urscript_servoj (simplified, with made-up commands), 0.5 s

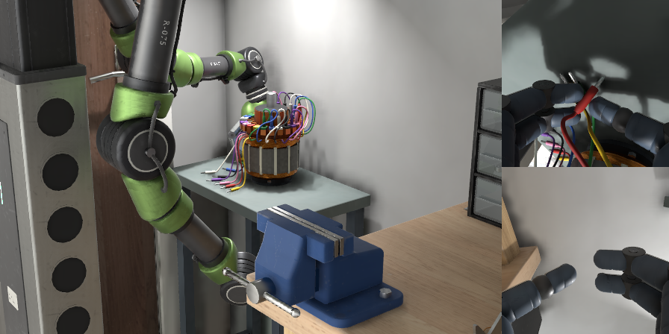R joints 4 -22 62 -141 -57 66, 391 -283 -1, 100 7 0, -7 100 1, 14, tips 0 -16 130, 12 15 131, -12 15 131. L joints 15 24 59 -155 79 -45, 557 306 19, -40 -5 -92, 79 -53 -31, 5, tips 0 12 129, 12 -10 130, -12 -11 131. Torso joints 665. Base. Camera -619 -1354 672, 55 77 -32, 81 -59 -1
right: servoj([0.0774, -0.3899, 1.0848, -2.4613, -0.9916, 1.1600])
right: rq_move(226)
right: set_thumb([0.000, -0.016, 0.130])
right: set_index([0.012, 0.015, 0.131])
right: set_middle([-0.012, 0.015, 0.131])
left: servoj([0.2573, 0.4261, 1.0362, -2.7007, 1.3733, -0.7889])
left: rq_move(245)
left: set_thumb([0.000, 0.012, 0.129])
left: set_index([0.012, -0.010, 0.130])
left: set_middle([-0.012, -0.011, 0.131])
set_torso([0.665])
set_base([0.000, 0.000, 0.0000])

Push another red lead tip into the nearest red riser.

left: servoj([0.2560, 0.4205, 1.0489, -2.7015, 1.3795, -0.7847])
left: set_thumb([0.000, 0.012, 0.130])
left: set_middle([-0.012, -0.010, 0.131])
set_base([0.000, 0.000, 0.0001])
